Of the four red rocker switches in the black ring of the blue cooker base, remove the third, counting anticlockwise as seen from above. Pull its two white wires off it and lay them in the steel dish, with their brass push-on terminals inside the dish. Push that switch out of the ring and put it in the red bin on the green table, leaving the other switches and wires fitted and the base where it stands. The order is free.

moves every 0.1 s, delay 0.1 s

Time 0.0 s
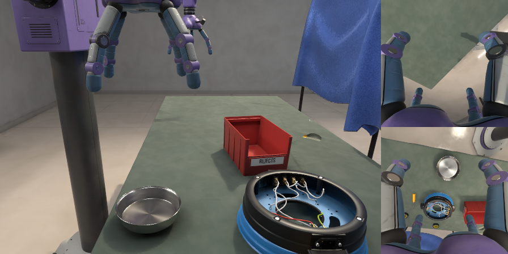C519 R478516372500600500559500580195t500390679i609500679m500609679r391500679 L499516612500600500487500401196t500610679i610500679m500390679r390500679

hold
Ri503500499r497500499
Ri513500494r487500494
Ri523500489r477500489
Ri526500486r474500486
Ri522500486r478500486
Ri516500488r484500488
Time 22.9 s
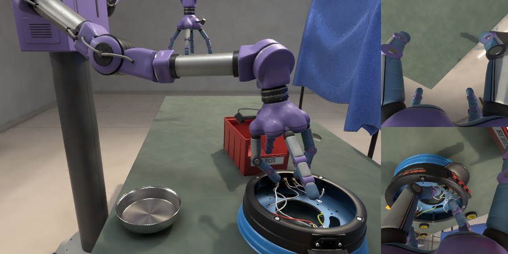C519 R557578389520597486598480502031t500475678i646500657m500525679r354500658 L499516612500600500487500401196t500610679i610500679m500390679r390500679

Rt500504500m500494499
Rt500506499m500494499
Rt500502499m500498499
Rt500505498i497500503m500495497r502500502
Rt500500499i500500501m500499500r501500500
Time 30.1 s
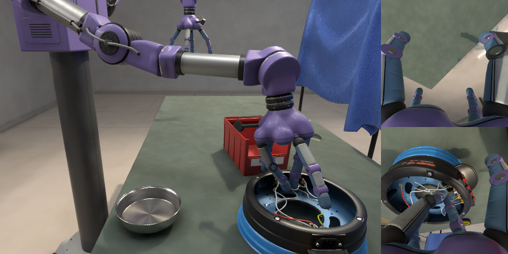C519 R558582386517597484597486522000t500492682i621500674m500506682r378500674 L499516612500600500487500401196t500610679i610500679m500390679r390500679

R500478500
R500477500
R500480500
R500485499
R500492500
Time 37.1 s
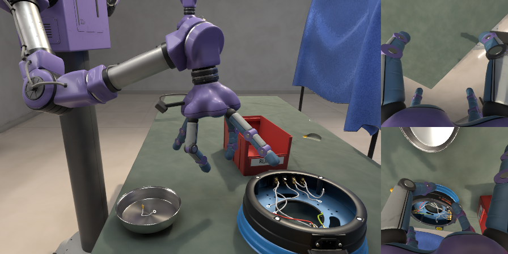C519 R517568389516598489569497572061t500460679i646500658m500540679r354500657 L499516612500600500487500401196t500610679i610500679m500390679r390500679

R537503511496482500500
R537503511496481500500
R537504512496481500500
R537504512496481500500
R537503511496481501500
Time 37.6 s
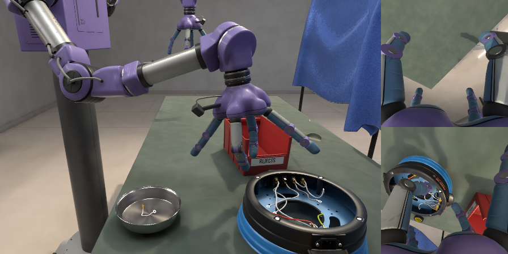C519 R536570395518598489540503591061t500460679i646500658m500541679r354500657 L499516612500600500487500401196t500610679i610500679m500390679r390500679

R537503511496481501500
R535503511496482500500
R531503510496484500500
R525502508497488500500
R518501506498491499500
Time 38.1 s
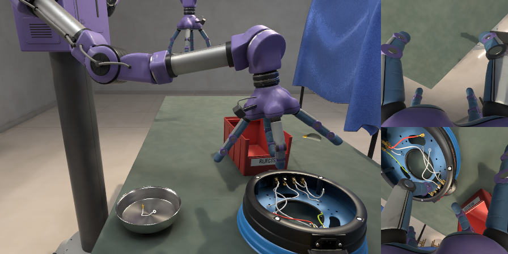C519 R554571400519598489510509599061t500460679i646500658m500541679r354500657 L499516612500600500487500401196t500610679i610500679m500390679r390500679

R510501503498494499500
hold
hold
hold
R500506501
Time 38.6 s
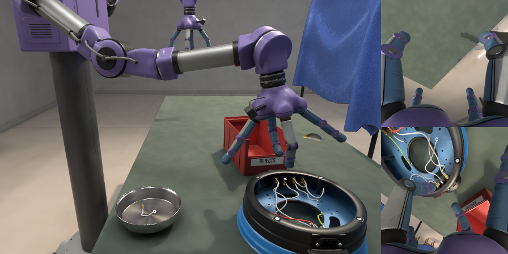C519 R558571401521597489503511599061t500460679i646500658m500541679r354500657 L499516612500600500487500401196t500610679i610500679m500390679r390500679

R500513501
R500520500
R500523499
R500519500
R500512500
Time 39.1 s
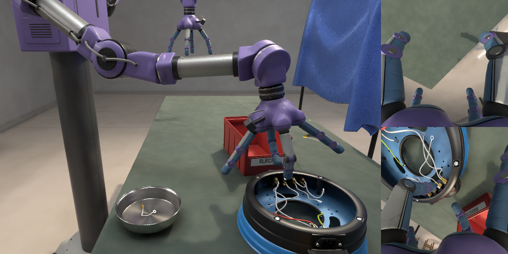C519 R558579401520597489503511599061t500460679i646500658m500541679r354500657 L499516612500600500487500401196t500610679i610500679m500390679r390500679

R500507500
R500506500
R500505500
R500503500
R500504500
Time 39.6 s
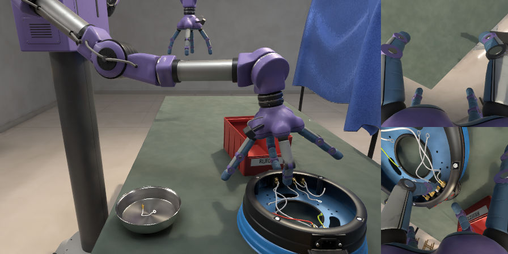C519 R558583401521597489503511599061t500460678i646500658m500541679r354500657 L499516612500600500487500401196t500610679i610500679m500390679r390500679

R500505499501500500500
R500505499t500499501
R499506498t500498501
hold
R500500498
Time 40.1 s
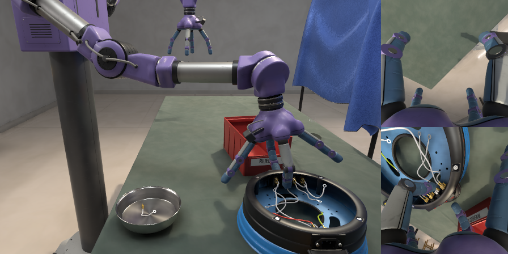C519 R558585400521597489503510599061t500459679i646500658m500541679r354500657 L499516612500600500487500401196t500610679i610500679m500390679r390500679

hold
R500499500
R500492500
R500483500t500506500m500495500
R500471500t500501500m500499500
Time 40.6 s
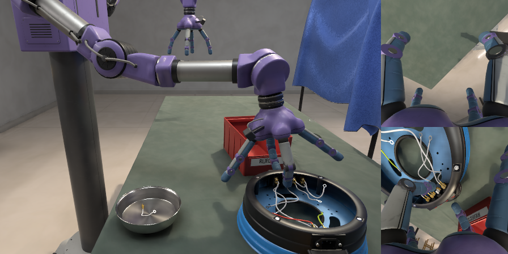C519 R558584400521597489503510599062t500459679i646500658m500541679r354500657 L499516612500600500487500401196t500610679i610500679m500390679r390500679

R500466500t500505498i498500502m500494498r504500503
R500476500t500505500i499500500m500496500r501500500
R500491500t500504500r499500499
Rt500503501i501500499m500498501
Rt500504500m500496500
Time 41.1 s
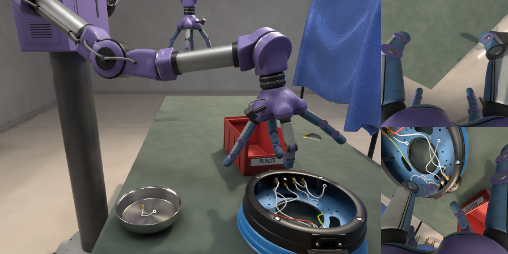C519 R558572400521597489503510599049t500466679i642500661m500535678r356500658 L499516612500600500487500401196t500610679i610500679m500390679r390500679

Rt500504500m500496500
Rt500501500m500499500r501500501
Rt500504498i501500499m500494498r504500504
R500500498t500505500i503500497m500495500r500500501
R500500486t500511501m500489501
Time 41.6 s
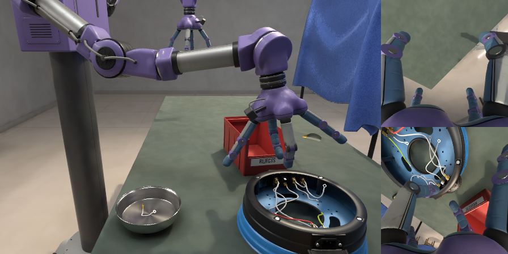C519 R558572400521597490503510599040t500471678i643500660m500530678r355500658 L499516612500600500487500401196t500610679i610500679m500390679r390500679

R500500474t500509501i503500497m500491501
R500500467t500507500i503500497m500492500
R500499469500503500500t500504498i502500498m500494497r501500500
R499499480503514498500t500503500i504500497m500495500r499500499
R500500493506527497500t500502499i503500497m500497498r499500499
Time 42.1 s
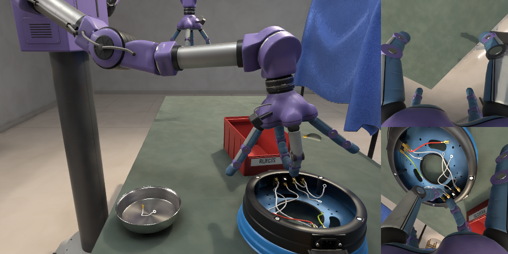C519 R558572386520597489507509599017t500482678i642500661m500519678r357500660 L499516612500600500487500401196t500610679i610500679m500390679r390500679

R500500499507538496500t500504498i499500500m500494497r501500501
R501499501508544495500t500501500i502500498m500499500r497500497
R499500500509546495500t500503499i498500502m500496499r499500499
R500500500510546495500i493500505m500496499r503500503
R500500500510543495500t500498501i502500499m500502501r496500497
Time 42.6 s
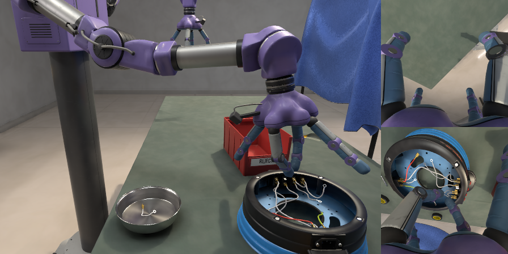C519 R558572385521597489573492568009t500485677i644500659m500514677r358500661 L499516612500600500487500401196t500610679i610500679m500390679r390500679

R500500500508538496500t500501500i501500499m500499500r497500497
R500500500505526497500t500497501i506500495m500504502r495500495
R500500500503511499500t500501499i500500499m500498499r500500499
R500500500501502500500t500503499i498500502m500496498r508500506
Ri495500504r508500506
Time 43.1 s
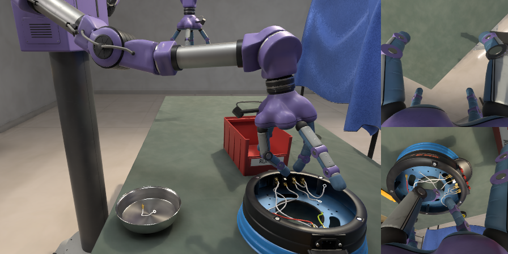C519 R558572385520597489595483525009t500485677i641500662m500514677r356500659 L499516612500600500487500401196t500610679i610500679m500390679r390500679

Ri494500504r507500505
R500506498499496497500t500497501i506500494m500503502r493500495
R501515496498492494500t500500499i504500497m500499500r496500498
R500523495497491493500t500498501i509500493m500503502r493500494
R501523495497491493500t500503499i499500501m500498498r502500502
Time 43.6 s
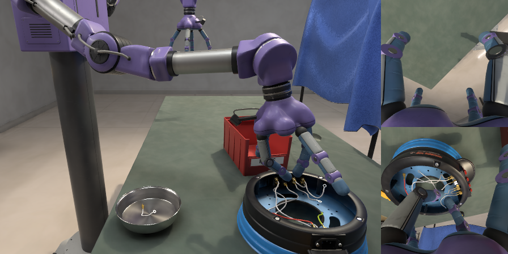C519 R558576384526596489592478532005t500487677i642500661m500512676r357500660 L499516612500600500487500401196t500610679i610500679m500390679r390500679

R501517497498494495500i495500504m500498499r505500504
R500508499499498497500i492500506r508500506
Ri492500506r508500506
Ri492500506r508500506
Ri492500505r508500505
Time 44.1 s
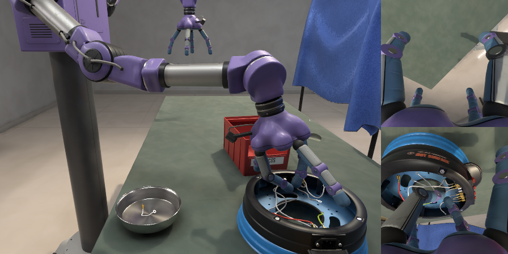C519 R559582383533594489588474539001t500489676i635500666m500510675r365500666 L499516612500600500487500401196t500610679i610500679m500390679r390500679

Rt500499500i497500502m500501500r504500503
Rt500496502i506500496m500505502r495500496
Rt500493502i515500489m500508503r485500489
Rt500493502i513500490m500509503
Rr490500492
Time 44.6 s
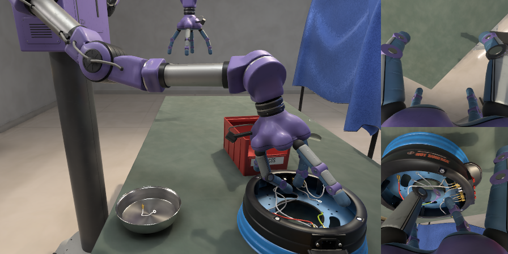C519 R559582383533594489588474539011t500484678i640500663m500515677r361500663 L499516612500600500487500401196t500610679i610500679m500390679r390500679

Rt500500501i504500496m500501501r496500496
Rt500501500i502500498m500498500r498500498
Rt500504498i498500501m500493497r502500502
Rt500501499i503500498m500499499r498500498
Rt500503499i502500499m500496498r499500499
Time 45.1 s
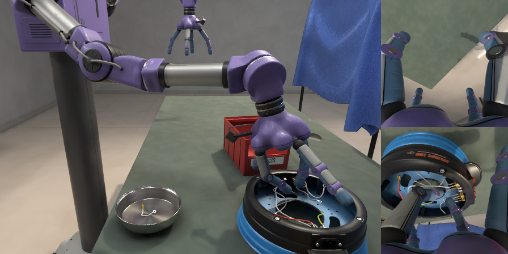C519 R559582383533594489588474539013t500483678i642500661m500516678r357500661 L499516612500600500487500401196t500610679i610500679m500390679r390500679

Rt500502502i506500495m500500502r496500497
Rt500499500i503500497m500499500r497500497
Rt500502499i496500503m500495498r501500501
Rt500501499i501500499m500499499r498500498
Rt500505499i497500503m500496498r504500503
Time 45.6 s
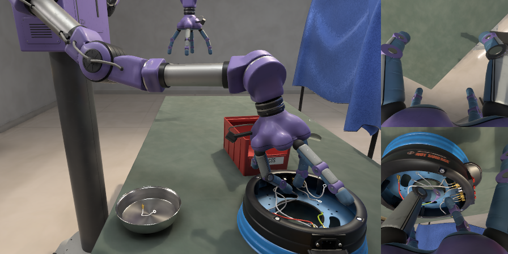C519 R559582383533594489588474539007t500485677i643500660m500512677r356500659 L499516612500600500487500401196t500610679i610500679m500390679r390500679

Rt500504499i492500506m500497499r505500504
Ri492500506r507500505
Rt500498501i504500497m500502502r493500494
Rt500495502i509500492m500507503r488500489
hold
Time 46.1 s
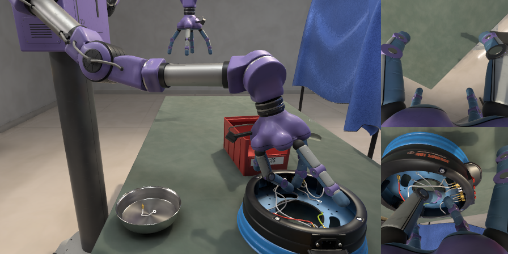C519 R559582383533594489588474539002t500488677i640500663m500510676r364500666 L499516612500600500487500401196t500610679i610500679m500390679r390500679

R500502500r491500492
Rr497500497
R501502500r497500497
R501502500r496500496
Rr497500497
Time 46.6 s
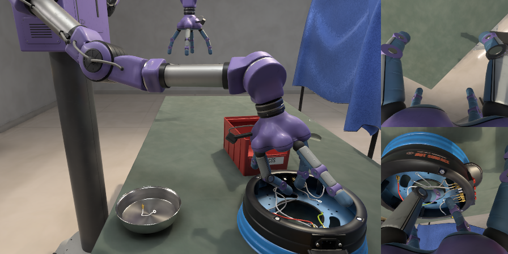C519 R559583383533594489588474539012t500485678i646500657m500516678r359500662 L499516612500600500487500401196t500610679i610500679m500390679r390500679

Rr497500497
Rr497500497
Rr497500497
R500501499r497500497
R501503499
R501505499r493500494
R501506500
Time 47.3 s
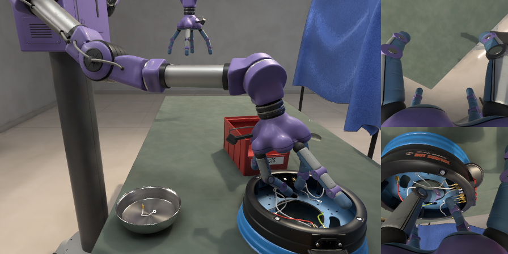C519 R559583383533594489588474539012t500485678i646500657m500516678r361500664 L499516612500600500487500401196t500610679i610500679m500390679r390500679

R501506500r493500494
R502506500
R502505500m500500501
hold
hold
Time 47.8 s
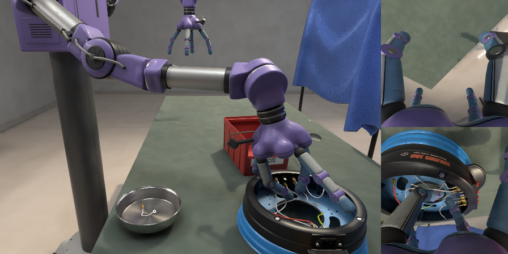C519 R560586383533594489588474539011t500485678i646500657m500515678r354500658 L499516612500600500487500401196t500610679i610500679m500390679r390500679

R500501500
hold
Rm501502501
Rt500504501m501496501
hold
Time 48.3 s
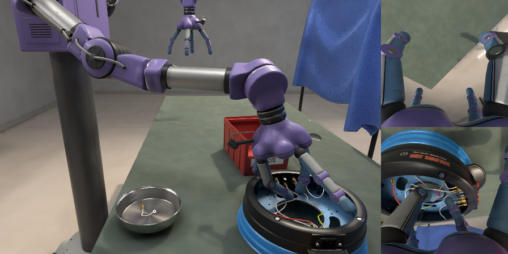C519 R560586383533594489588474539010t500485678i646500657m500515679r354500658 L499516612500600500487500401196t500610679i610500679m500390679r390500679

Rt500505500m500495500
Rt500506499m500493499
Rt500506500m501493501
Rt500505500m501493501
Rt500507500m501492499
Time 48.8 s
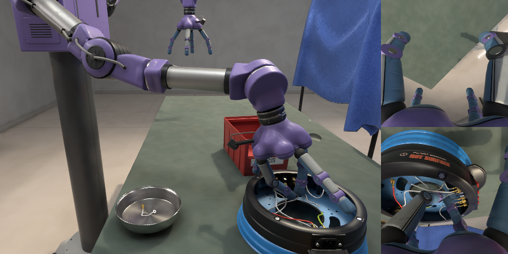C519 R560587383533594489588474539000t500491680i646500657m499509681r354500658 L499516612500600500487500401196t500610679i610500679m500390679r390500679

Rt500507499
Rt500508495i498500502m501488495r502500502
Rt500508494i495500504m501487494r506500505
Ri494500505m501487494r508500507
Rt500509495i492500506r508500507
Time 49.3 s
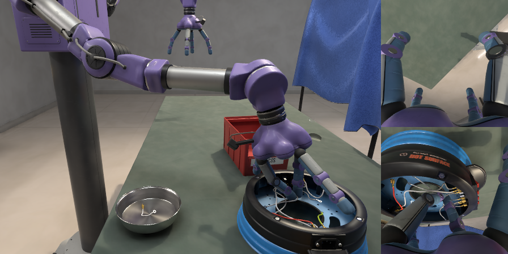C519 R560587383533594489588474539000t500492681i643500660m499506682r358500661 L499516612500600500487500401196t500610679i610500679m500390679r390500679

Ri493500505r507500506
Ri493500505m501489494
R500500499i494500504m501488494
R501499497i495500504r502500501
R502498494i495500504
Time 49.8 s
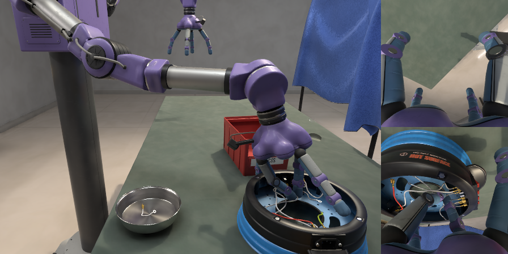C519 R560587383533594489588474539000t500492681i634500666m499506682r367500668 L499516612500600500487500401196t500610679i610500679m500390679r390500679

R502496492i495500504
R501493492i493500504r497500498
R501488495i492500505r496500497
R501484498i493500504
R500483499
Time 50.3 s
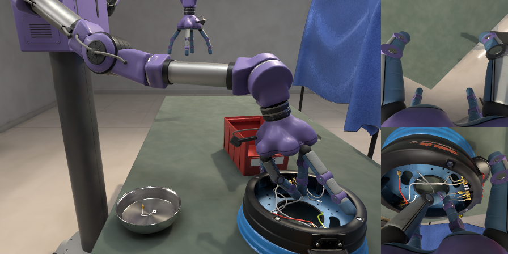C519 R561582380533594489588474539000t500492681i624500673m499506682r371500671 L499516612500600500487500401196t500610679i610500679m500390679r390500679

R500480499
R500472500
R500466500
R500467500
R501472500
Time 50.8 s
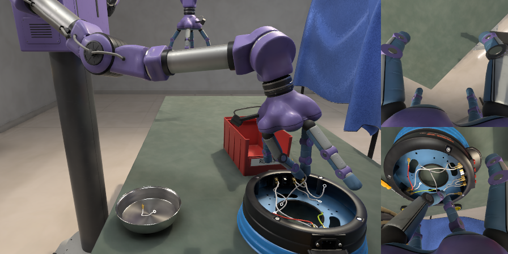C519 R561568379533594488588474539000t500492681i621500674m499506682r373500672 L499516612500600500487500401196t500610679i610500679m500390679r390500679

R501478500
R500486500
hold
hold
R500500500
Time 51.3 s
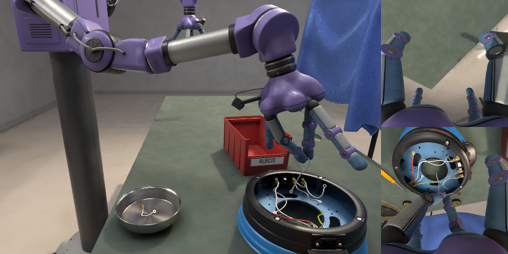C519 R561560379533594488588474539000t500492681i621500674m499506682r373500672 L499516612500600500487500401196t500610679i610500679m500390679r390500679

hold
hold
hold
hold
hold
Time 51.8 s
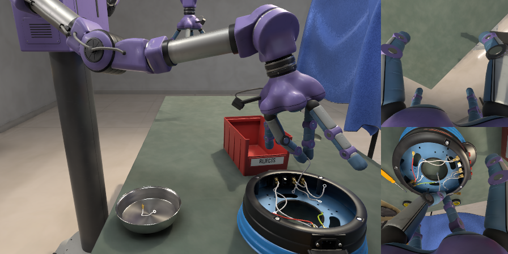C519 R561560379533594489588474539000t500492681i621500674m499506682r373500672 L499516612500600500487500401196t500610679i610500679m500390679r390500679

hold
hold
hold
hold
hold
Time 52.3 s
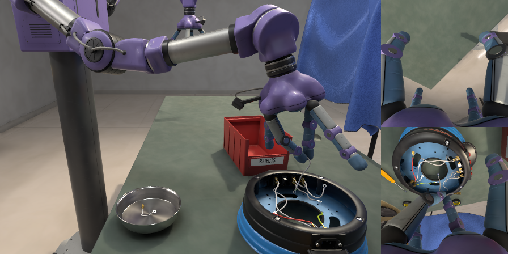C519 R561560379533594489588474539000t500492681i621500674m499506682r373500672 L499516612500600500487500401196t500610679i610500679m500390679r390500679

R491494500500500501500
R480487500
R467482499500500502500
R458482498501500504500
R452488498501501505500
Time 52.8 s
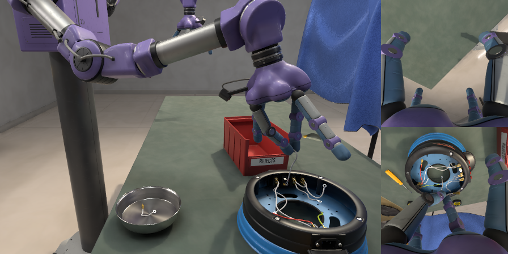C519 R551554380531594488589475539000t500492681i621500674m499506682r373500672 L499516612500600500487500401196t500610679i610500679m500390679r390500679

R448495498501501505500
R447501498501500505500
R447504497501500505500
R448507496501500505500
R448509495501500505500
